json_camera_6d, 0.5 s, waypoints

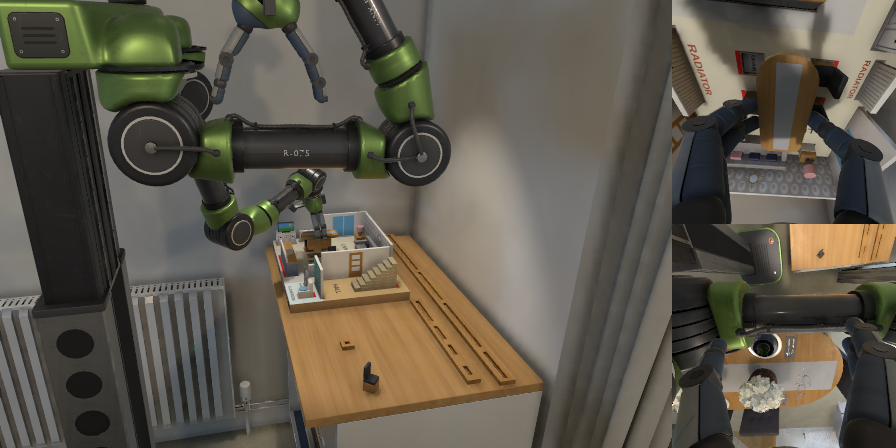R -95 -189 724, -1 93 37, 97 -8 21, 126, tips 0 -75 146, 12 74 147, -12 74 147. L -57 31 1726, 16 91 39, -22 -36 91, 49, tips 0 33 145, 12 -33 147, -12 -33 147. Base. Camera 1636, 1 -93 -37
{"right": {"position": [-0.095, -0.189, 0.724], "rotation": [-0.224, -0.365, 0.904, 0.975, -0.076, 0.211], "gripper": 0.126, "thumb": [0.000, -0.075, 0.146], "index": [0.012, 0.074, 0.147], "middle": [-0.012, 0.074, 0.147]}, "left": {"position": [-0.057, 0.031, 1.726], "rotation": [-0.963, 0.232, -0.139, -0.217, -0.357, 0.909], "gripper": 0.049, "thumb": [0.000, 0.033, 0.145], "index": [0.012, -0.033, 0.147], "middle": [-0.012, -0.033, 0.147]}, "base": [0.000, 0.000, 0.000]}

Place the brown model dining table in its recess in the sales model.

{"right": {"position": [-0.095, -0.188, 0.724], "rotation": [-0.224, -0.364, 0.904, 0.975, -0.075, 0.211], "gripper": 0.126, "thumb": [0.000, -0.075, 0.146], "index": [0.012, 0.074, 0.147], "middle": [-0.012, 0.074, 0.147]}, "left": {"position": [-0.057, 0.048, 1.733], "rotation": [-0.963, 0.233, -0.138, -0.217, -0.361, 0.907], "gripper": 0.034, "thumb": [0.000, 0.020, 0.142], "index": [0.012, -0.021, 0.145], "middle": [-0.012, -0.021, 0.145]}, "base": [0.000, 0.000, 0.000]}
